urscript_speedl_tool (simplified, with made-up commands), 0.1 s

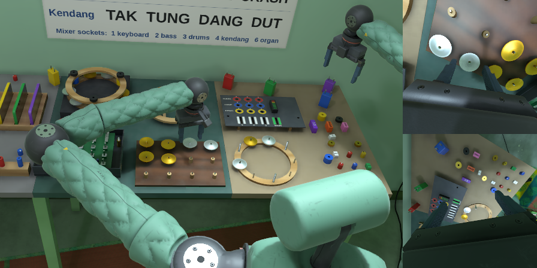R 582 884 1358, 0 100 0, 66 0 -75, 110. L 70 1112 1203, 0 100 0, -94 0 -34, 60. Base. Camera 1166, 7 67 74, 100 -10 0

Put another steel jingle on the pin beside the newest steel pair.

right: speedl(in_tool([0.000, 0.000, 0.000, 0.00, 0.00, 0.00]), a=5)
right: rq_move(0)
left: speedl(in_tool([0.000, -0.001, 0.012, 0.00, 0.00, 0.00]), a=5)
left: rq_move(115)
set_base([0.000, 0.000, 0.00])
